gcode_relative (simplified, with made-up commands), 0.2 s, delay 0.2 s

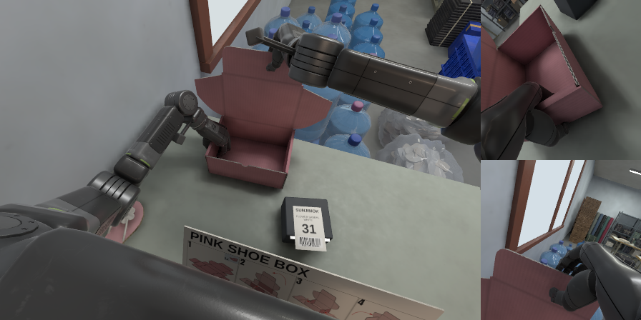R 583 101 335, 38 39 -84, 90 4 43, 27, tips 15 26 124, 21 68 125, 4 68 125, -12 67 122, -28 68 109. L 475 240 20, 1 12 -99, -16 98 12, 5, tips 15 -37 123, 21 -56 124, 4 -59 124, -12 -61 121, -29 -60 109. Base. Head 17 56. Camera 60 22 667, 53 16 -83, 29 -96 0

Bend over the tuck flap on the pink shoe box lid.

T1 G91 G1 X0.0 Y0.0 Z0.0 A0.0 B0.0 C0.0 S16.0
T1 M100 (thumb) -0.9 2.9 0.0
T1 M100 (index) 0.0 -2.3 0.0
T1 M100 (middle) 0.0 -2.3 0.0
T1 M100 (ring) 0.0 -2.9 0.0
T1 M100 (little) -0.1 -2.0 0.0
T2 G91 G1 X0.0 Y0.0 Z0.0 A0.0 B0.0 C0.0 S0.5
